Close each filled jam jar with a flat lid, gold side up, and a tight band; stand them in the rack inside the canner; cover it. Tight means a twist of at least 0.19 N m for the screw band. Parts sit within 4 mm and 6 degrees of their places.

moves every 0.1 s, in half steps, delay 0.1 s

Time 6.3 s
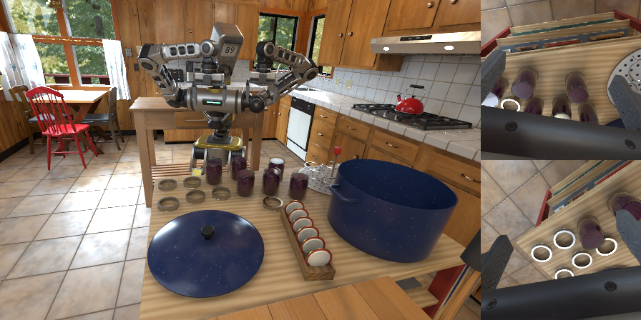C524 R471545498500600500599500489110e404502522 L527542517500600500599500489110e585506556

hold
R500494500 L500494500
R500480500e500482500 L500480500e500482500
R500466500e500464500 L500466500e500464500
R500462500e499458498 L500462500e502458499
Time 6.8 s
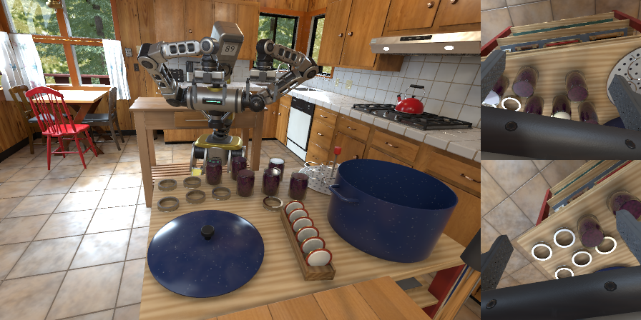C524 R471541498500600500599500489110e405498522 L527538517500600500599500489110e585502556

R500470500e499466498 L500470500e502466499
R500484500 L500484500
hold
hold
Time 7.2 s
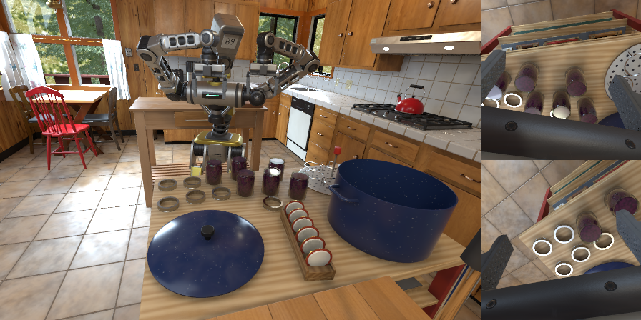C524 R471537498500600500599500489110e404494522 L527534517500600500599500489110e585498556

hold
hold
hold
B500500492
B500500476
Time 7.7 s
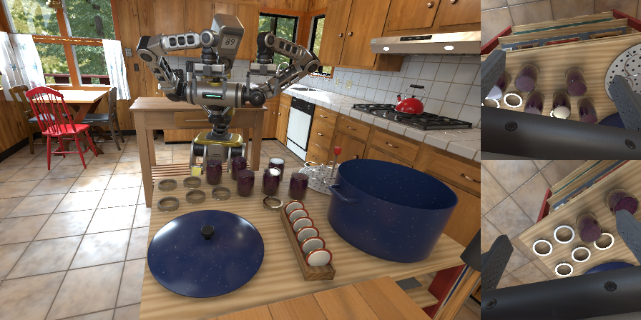C524 R471537498500600500599500488110e404494523 L526534517500600500599500488110e585498555

L499500498 B500500460
R497500500 B500500455
B500500463
B500500480
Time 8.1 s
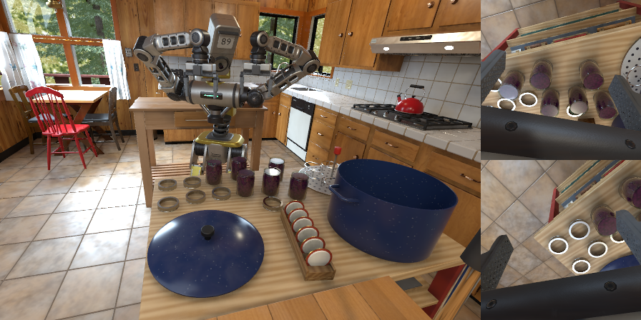C524 R460537499500600500597500476110e397494532 L518534511500600500597500477110e580498542

B505500496
B518500506
B533500511
B546501513
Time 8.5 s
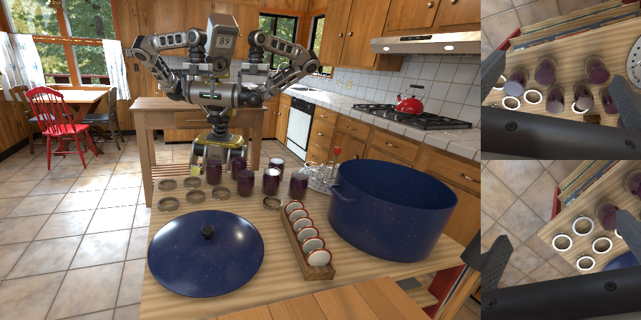C524 R459536492500600499597500477110e396494524 L517534505500600500597500477110e579498535

B554501514
B556501515
L500500500 B552500514
B543500511
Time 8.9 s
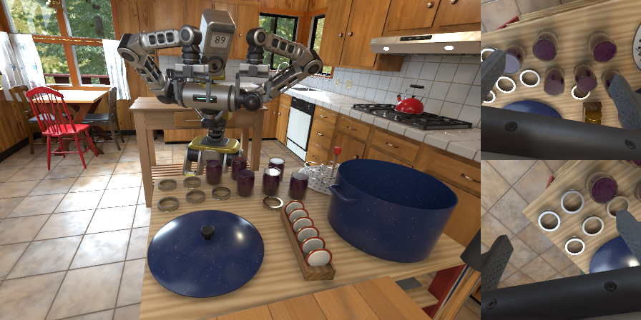C524 R458537468500600500598500481110e393494498 L515534483500600500598500482110e576498517

B530500508
B514500504
hold
hold
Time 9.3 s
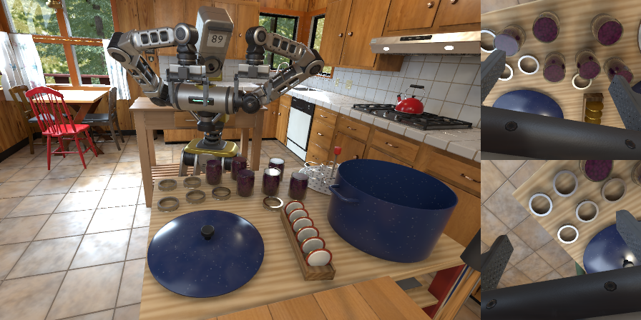C524 R458537460500600500599500483110e392494488 L514534475500600500599500483110e575498510

hold
hold
hold
hold
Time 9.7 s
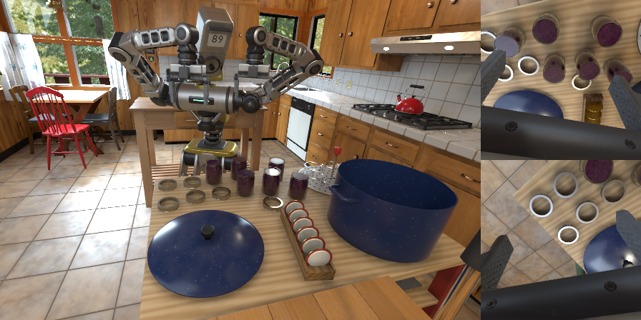C524 R458537460500600500599500483110e393494489 L514534476500600500599500483110e575498511

R492518479502510489478 L508514484496478501497
R483540456504522475500 L515528467490454500500
R475554442507530468500 L520540453487436502500
R471558440509534464500 L527546446484422505495
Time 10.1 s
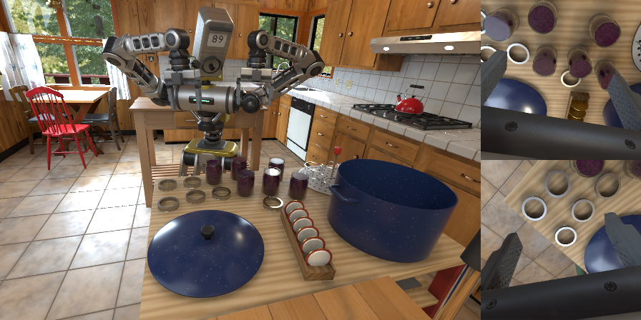C524 R454544452515599502594486469088e384501486 L517539470500600494599501513107e576500512

R468568435508542460500 L534554438481410508500
R460580428508550453500e413574506 L536560430478402511495
R452588426508560447500 L536562427477398516500
R441590429509570441500 L536562427477398519500
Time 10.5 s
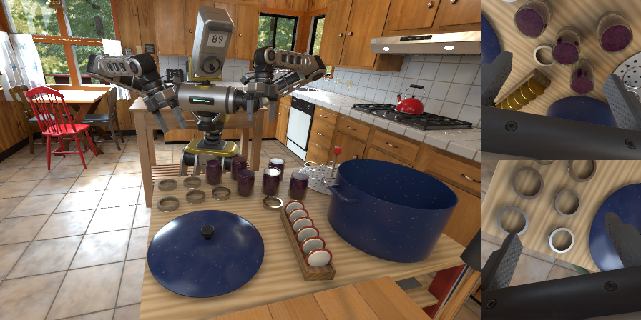C524 R446561437548587496566460436088e365517487 L525552455501598479565515574097e579505512

R431586432509578437500 L538562426476400525500
R419576435507584435500 L536560427476400528495
R407558444505588435500e422570583 L537560429475400533500
R399538452504590433500 L537560429474404536495
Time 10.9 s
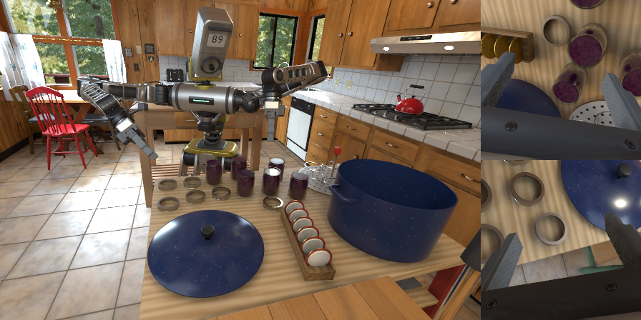C524 R426579422571554455483451415088e346537501 L534567437503592462482538591087e581508511

R395516465500584438500 L537558431475410538500
R396500476498576442500 L534554434477416539500
R395484487493572446500e478478558 L535554433477416544500
R390478495492570449500e483486552 L537558429475414548495
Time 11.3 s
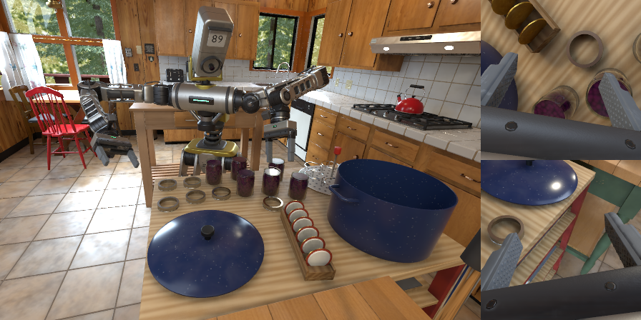C524 R406578418555527421428468439088e337538517 L540578424504587450428537559087e583514506

R392476501492562454500e483514555 L535558433475418550500
R404474508488552459500 L530550439476426549500
R417474515488546467500 L527542448480438541500
R428474517489540471500 L524534458483452535500
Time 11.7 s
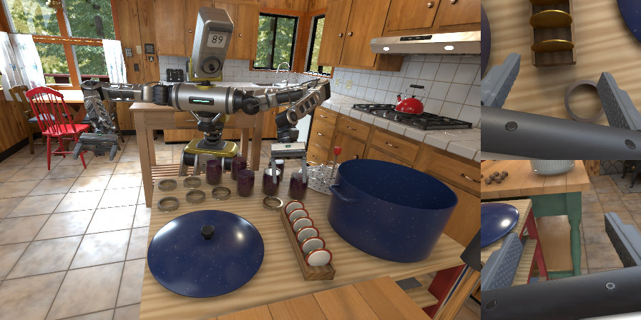C524 R384573420523508403403492476088e334542529 L547589411505579439401510505082e585526500

R452484512493526480500 L514522472489470523500
R482494506 L506508488495488511500
hold
hold
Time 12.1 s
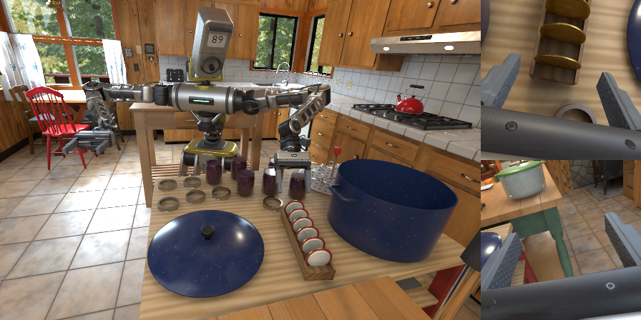C524 R378571422512504401401500488088e334543532 L549592408505577436400499492082e586529499

hold
hold
L501518492
L503538483
L502552479
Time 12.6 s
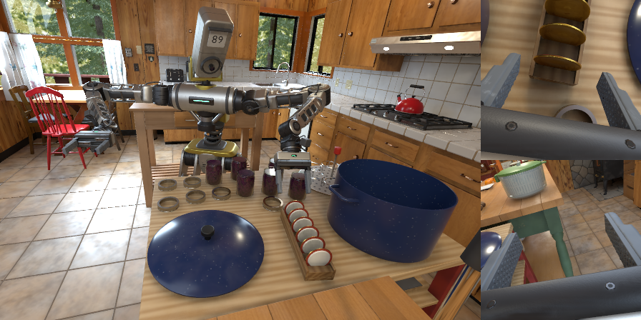C524 R378571422512504401401500488088e334543532 L549595406505577436400500492082e584527496

L502552479
L501538484
L500522490
hold
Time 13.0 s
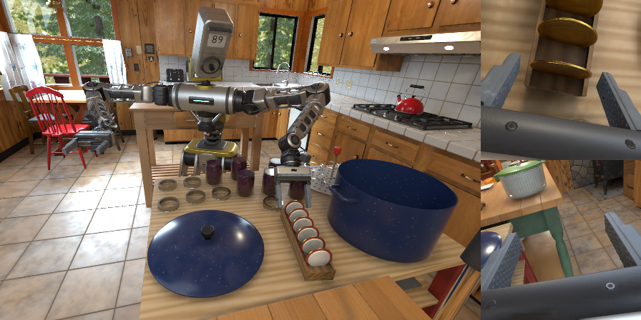C524 R378571421512504401401500488088e334543532 L550605402505577436400500492082e581527490

hold
hold
L500500500500500500477
hold
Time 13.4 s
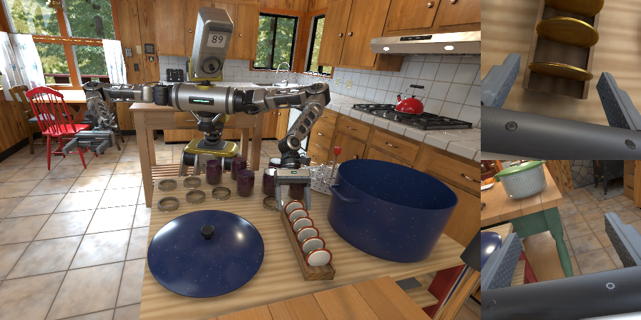C524 R378571422512504401401500488088e334543532 L550605402505577436400500492080e581527490

hold
hold
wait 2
L500478500
L501452504502498503500
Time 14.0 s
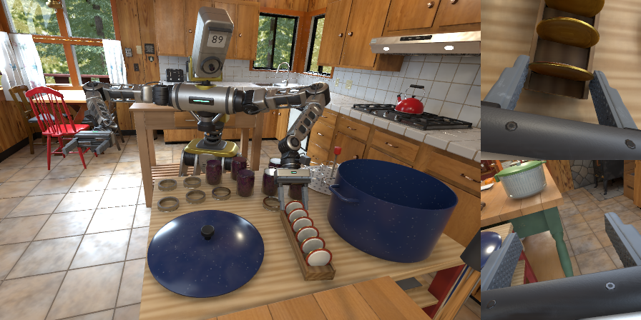C524 R378571421512504401401500488088e334543532 L550603402505577436400500492064e581527490

L500430520513488518500
L495422541525474538500
L487430564542460558500
L480446581556450571500
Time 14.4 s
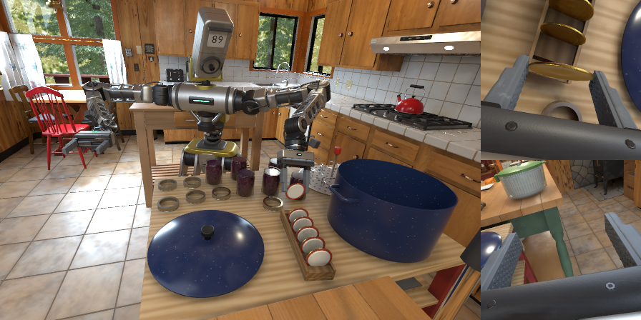C524 R378571422512504401401500487088e334543532 L549588410494587451407477472064e586526500

L478460590565444569500
L480470591573442563500
L481482593580442556500
L483492589582442549500
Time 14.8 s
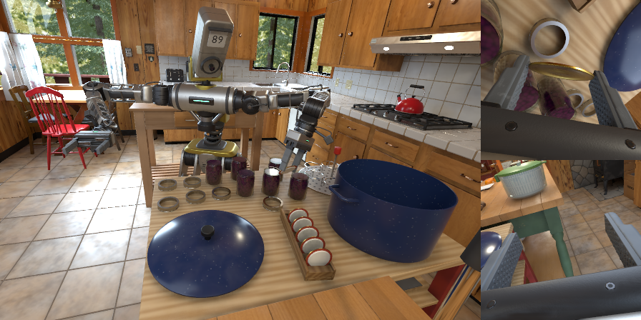C524 R378571422512504401401500488088e334543532 L544581430462592489445468422064e588532504

L486496577576450536500e505526504
L490498561563464526500
L494500536538480515500
hold
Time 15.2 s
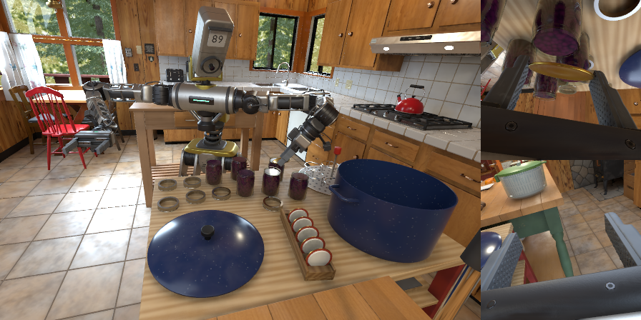C524 R378571422512504401401500488088e334543532 L541580443443581515474499404064e589537505

hold
hold
L502520499505500514500
L502538499508500529500
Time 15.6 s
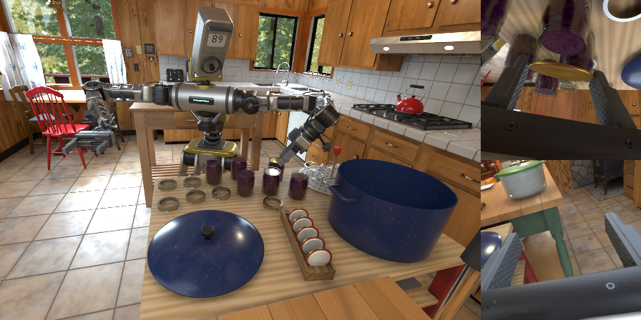C524 R378571422512504401401500488088e334543532 L541582443440578516474500403064e589537504

L500542500509500533500
L494536502506500528500
L485526503502498516500
L476518505
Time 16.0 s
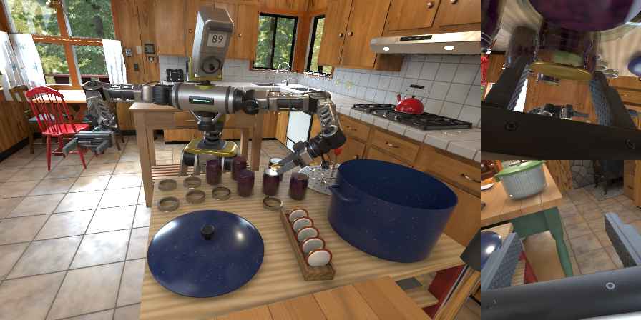C524 R378571421512504401401500488088e334543532 L540590443426564519474499403064e588536502

L473510507501500502500
L476504508
L485504503
L496508501
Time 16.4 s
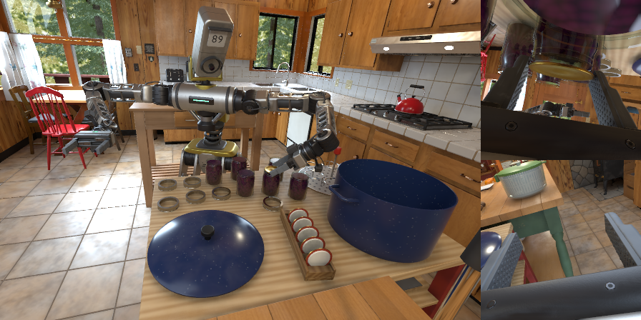C524 R378571422512504401401500488088e334543532 L535591444425563520474500403064e588537502

hold
hold
L500504500500500497517
hold
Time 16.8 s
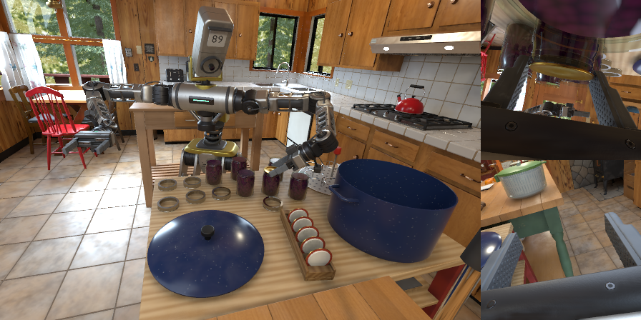C524 R378571422512504401401500488088e334543532 L535592444425564520474500403082e588536502

L500502500500500500500
hold
hold
hold
L500478500
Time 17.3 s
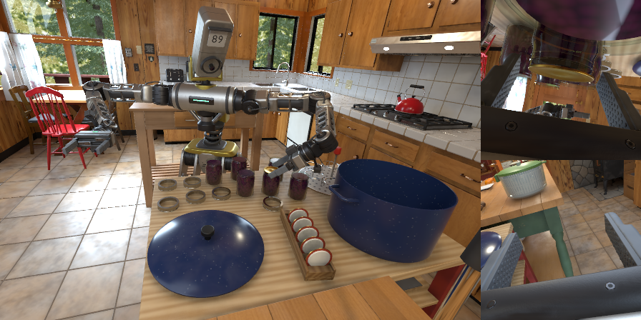C524 R378571422512504401401500488088e334543532 L535592444425563520474500403081e588536502

L502456496495502496500
L507450473469510485500
L515456445440520475500
L522466428422530460500
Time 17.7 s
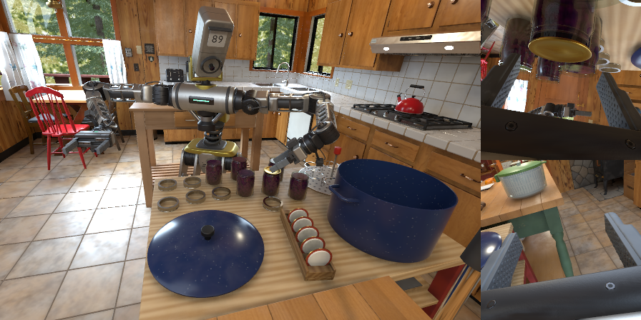C524 R378571422512504401401500488088e334543532 L536583440431571512469486406081e588536504

L526472417416534452500
L527472411416538445500
L530474412421542439500e494472495
L530470412425542431500
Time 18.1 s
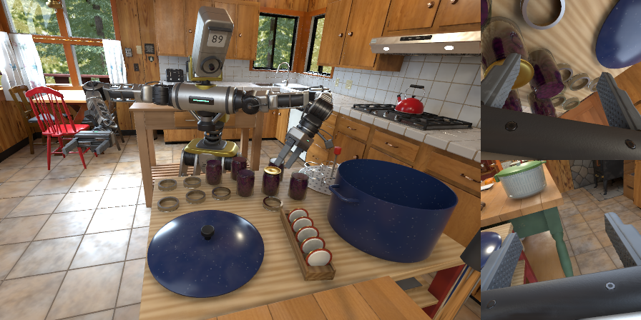C524 R378571422512504401401500488088e334543532 L542577422461589476434455440081e587529503

L528472413430540427500
L528488416438538424500
L528510423448532424500
L516554447464522447500
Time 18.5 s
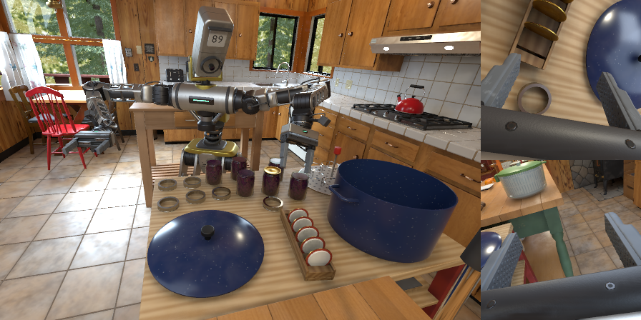C524 R378571422512504401401500488088e334543532 L548573404497579439403482482081e583520499

L506596474483512473500
L504596492493504490500
L503570500
L501538504
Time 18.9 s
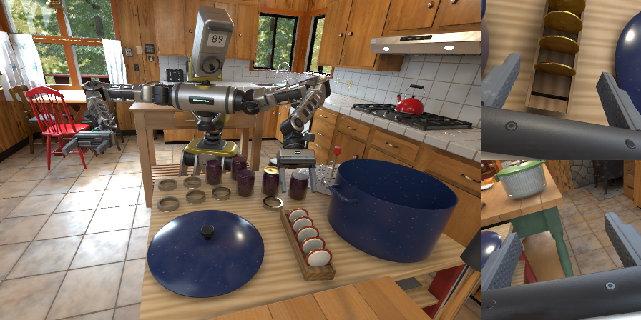C524 R378571421512504401401500488088e334543532 L550589398506571429400500492081e582523493

L500516503
hold
hold
L503518490
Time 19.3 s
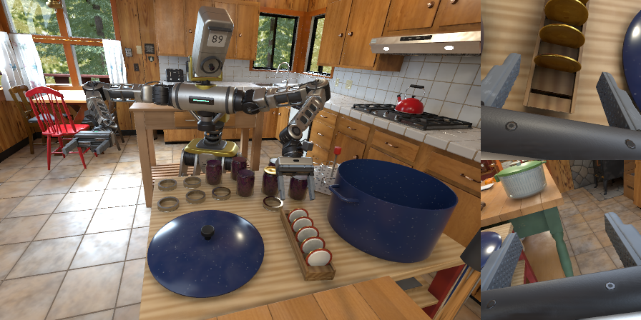C524 R378571422512504401401500488088e334543532 L550593398506571429400500492081e582524492

L503538480
L502552476
L502550476
L502536482
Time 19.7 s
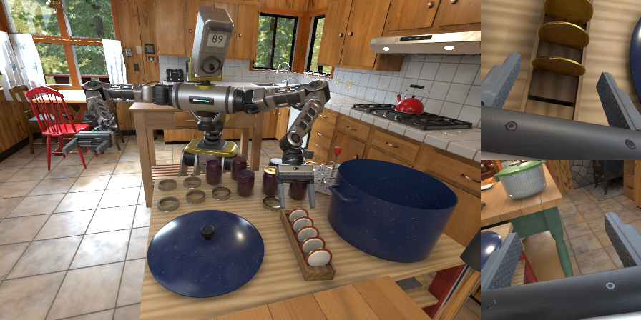C524 R378571422512504401401500488088e334543532 L550601394506571430400500491081e578526485

L500520490
L500508497
hold
hold
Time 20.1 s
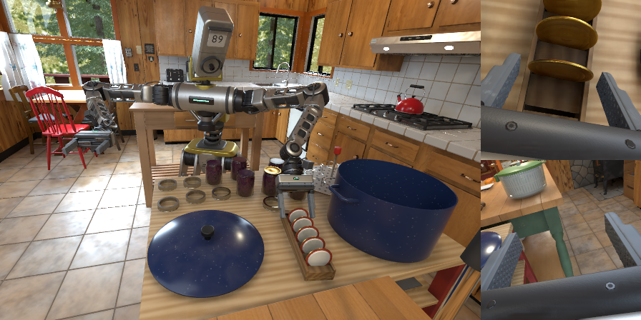C524 R378571422512504401401500488088e334543532 L550605392506571430400500491081e577527483

L500500500500500500477
hold
hold
hold
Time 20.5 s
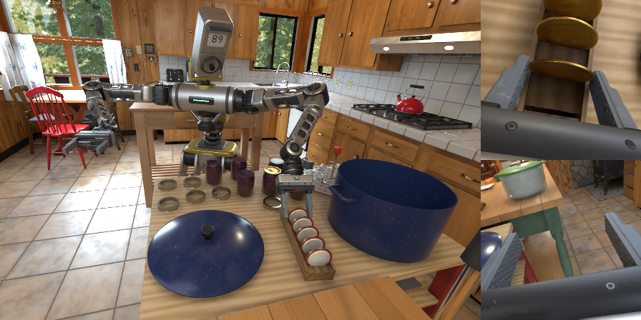C524 R378571422512504401401500488088e334543532 L550605392506571430400500491064e577527483

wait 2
L500478500
L500450500
L500418500
L501398502
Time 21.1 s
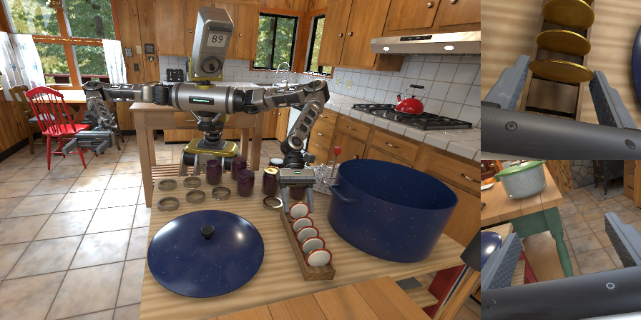C524 R378571422512504401401500488088e334543532 L550592392506571429400500492064e578522487

L500384507506498501500
L499384523514496505500
L499424567536492516500e512476548
L497472616562488527500e522504544
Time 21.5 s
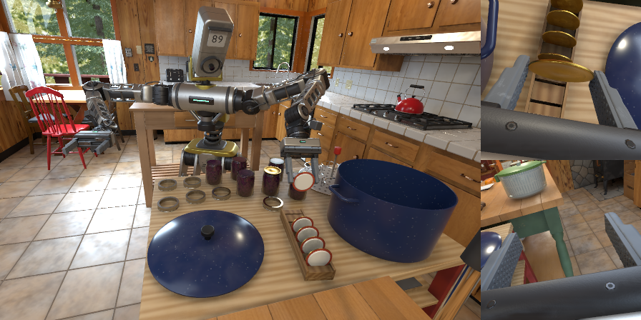C524 R378571422512504401401500488088e334543532 L551573399504579439401495488064e580514496

L493508643575486532500
L489524651579484531500
L490528653583482529500
L493526653585480525500
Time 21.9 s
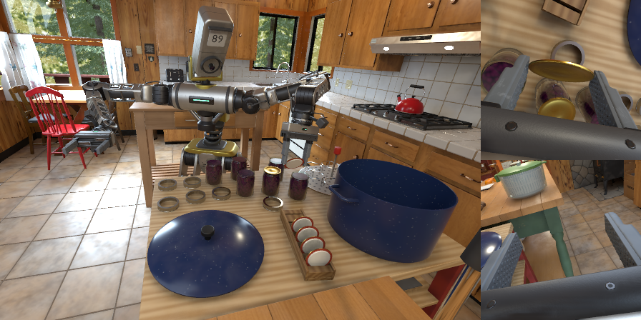C524 R378571422512504401401500488088e334542531 L549576431487599490406484470064e584518503

L495522654586480519500
L497518646582482515500
L497514616567486511500
L500508582549492506500e507520507
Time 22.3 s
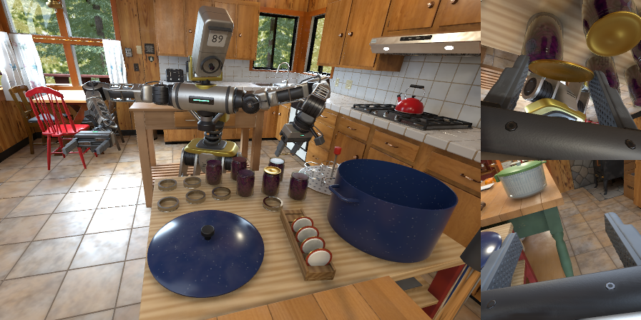C524 R378571422512504401401500487088e334542531 L547580460472587541413495452064e586522505

L500504544527496503500
hold
hold
hold
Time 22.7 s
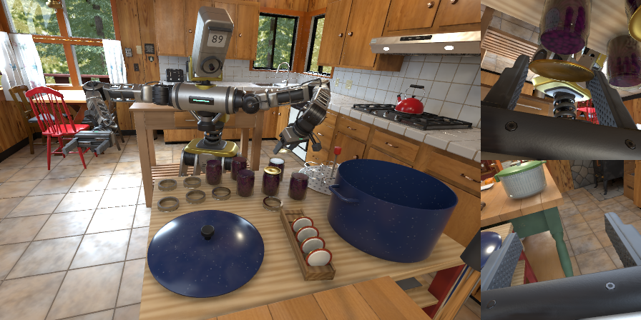C524 R378571422512504401401500488088e334543532 L547580466470581551413500450064e587524505

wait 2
L500520500508500504500
L500538500516500508500
L501544502518500512500
L496538505514498509500
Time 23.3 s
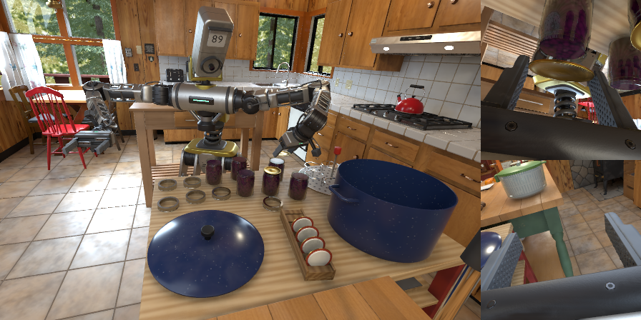C524 R378571422512504401401500488088e334543532 L547585466467575557413500450064e586526501

L492526513508500504500
L487516519
L486508522
L488504521e507506517
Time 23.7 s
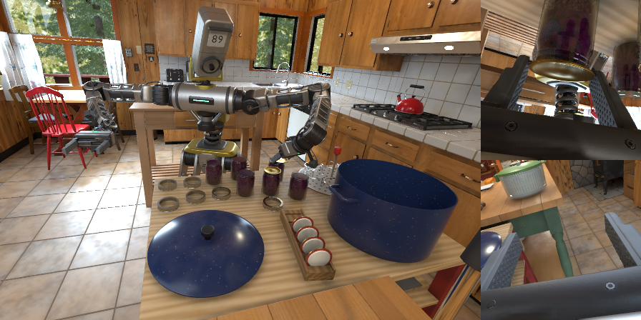C524 R378571422512504401401500488088e334543532 L545591469465571561413500450064e586529501

L492506513e501492509
L496508505e497488500
Le496492495
hold
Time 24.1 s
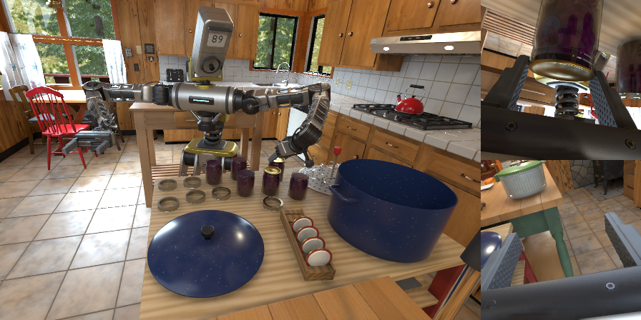C524 R378571422512504401401500488088e334543532 L544592472465571561413500450064e586527501

hold
hold
L501502502500498500517
hold
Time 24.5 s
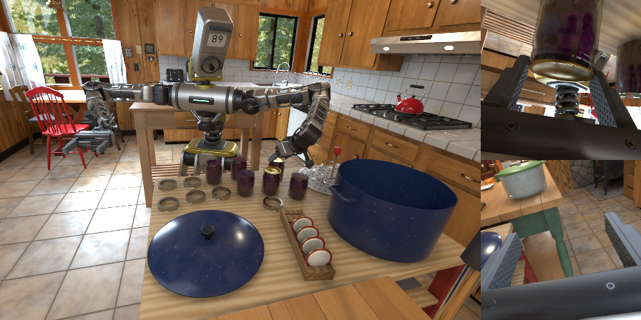C524 R378571422512504401401500488088e334543532 L544592472464571561414499449082e586527502

L500502500
hold
hold
hold
L502478499
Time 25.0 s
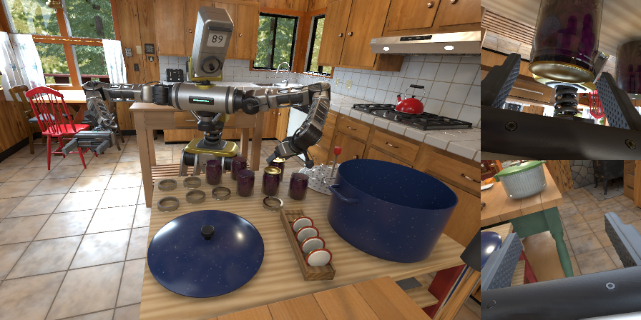C524 R378571422512504401401500488088e334542532 L544592472464571561414500449081e586527502

L503458493496502498500
L502452459475504496500
L506456416454506494500
L508464385439510490500
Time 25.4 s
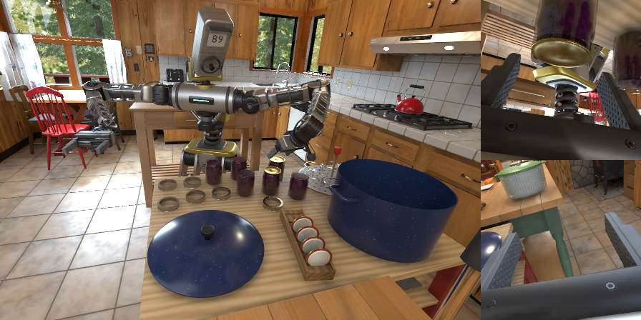C524 R378571422512504401401500488088e334542532 L545582462468582548412493453081e585522503

L509472370429512484500
L511474361427512481500
L512472360427514481500
L512470360428514478500
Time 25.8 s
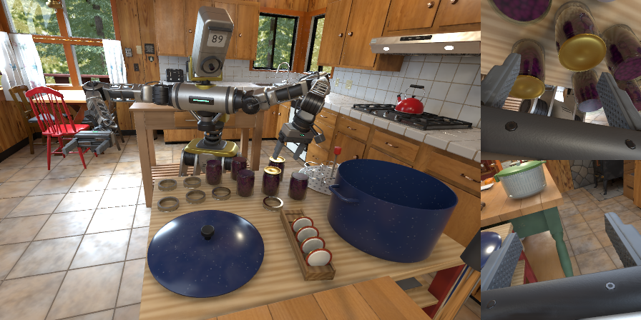C524 R378571422512504401401500488088e334542532 L547577437480598508407484466081e582515500

L512468360427514474500
L512468360426514472500
L512474363427512471500
L513502375436510473500
